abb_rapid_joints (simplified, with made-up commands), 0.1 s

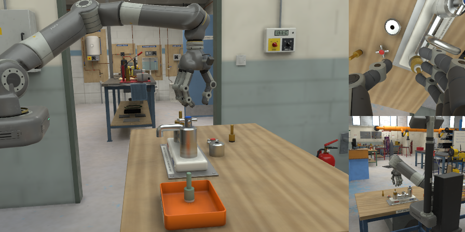R joints -43 56 -75 82 23 99 107, 673 9 199, -1 0 -100, -98 -18 1, 57, tips 0 -41 176, 30 31 178, 0 39 178, -30 31 178. Torso joints 792. Camera 304 -1018 349, 27 95 -19, 96 -28 -3
MoveAbsJ [-42.6,55.8,-74.9,82.1,23.0,98.9,106.9], v10, fine, tool0;
g_MoveTo 56.9;
Set_thumb [0.0,-41.2,175.8];
Set_index [30.3,30.9,178.0];
Set_middle [0.0,39.0,178.1];
Set_ring [-30.3,30.6,178.0];
Set_torso [791.6];

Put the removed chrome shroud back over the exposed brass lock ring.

MoveAbsJ [-38.0,53.6,-67.8,79.7,21.1,94.0,89.5], v300, fine, tool0;
g_MoveTo 56.0;
Set_thumb [0.0,-40.7,175.7];
Set_middle [0.0,39.3,178.4];
Set_ring [-30.3,30.6,177.9];
